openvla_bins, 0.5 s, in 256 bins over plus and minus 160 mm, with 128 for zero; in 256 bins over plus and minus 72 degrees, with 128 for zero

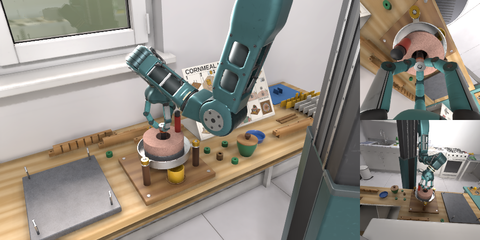R -56 15 915, 2 87 50, -59 41 -69, 21, tips 0 -19 152, 16 9 152, -16 9 152. Base. Camera 633, -2 -87 -50

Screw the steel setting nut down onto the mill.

128 128 128 128 128 128 42 128 113 135 143 137 137 111 138 138 128 128 128
